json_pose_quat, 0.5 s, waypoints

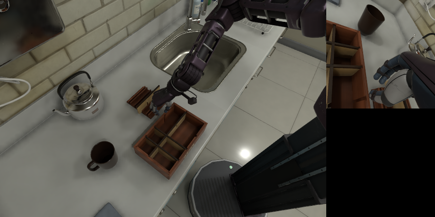R 442 -258 109, -2 0 -100, 100 8 -2, 19, tips 13 24 105, 20 55 106, 6 56 105, -8 34 55, -18 32 50. Base. Camera 501 129 727, -9 -54 -84, -99 13 2
{"arm": {"position": [0.442, -0.258, 0.109], "rotation": [0.010, -0.678, -0.735, 0.006], "gripper": 0.019, "thumb": [0.013, 0.024, 0.105], "index": [0.020, 0.055, 0.106], "middle": [0.006, 0.056, 0.105], "ring": [-0.008, 0.034, 0.055], "little": [-0.018, 0.032, 0.050]}, "base": [0.000, 0.000, 0.000]}

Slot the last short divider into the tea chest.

{"arm": {"position": [0.472, -0.370, 0.101], "rotation": [0.004, -0.911, -0.412, 0.001], "thumb": [0.013, 0.023, 0.105], "index": [0.020, 0.056, 0.106], "little": [-0.018, 0.032, 0.049]}}
